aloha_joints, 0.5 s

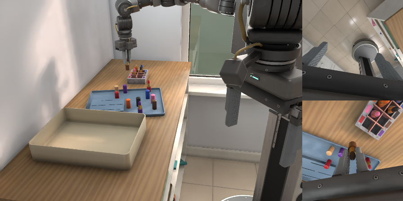R joints 98 81 -113 70 -76 6 -24, 373 -714 1015, 0 0 -100, -97 -23 0, 15. L joints 132 35 -134 83 -78 35 128, 563 394 1259, 0 0 -100, 0 -100 0, 110. Torso joints 866. Base. Camera 868 657 1519, -37 -81 -46, -90 43 -3
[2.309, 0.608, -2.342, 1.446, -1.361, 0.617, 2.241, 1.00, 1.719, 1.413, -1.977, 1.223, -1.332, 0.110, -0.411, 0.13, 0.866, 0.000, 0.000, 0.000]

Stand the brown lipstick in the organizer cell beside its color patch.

[2.307, 0.607, -2.343, 1.443, -1.361, 0.618, 2.238, 1.00, 1.677, 1.591, -1.974, 1.166, -1.296, 0.113, -0.639, 0.08, 0.866, 0.000, 0.000, 0.000]
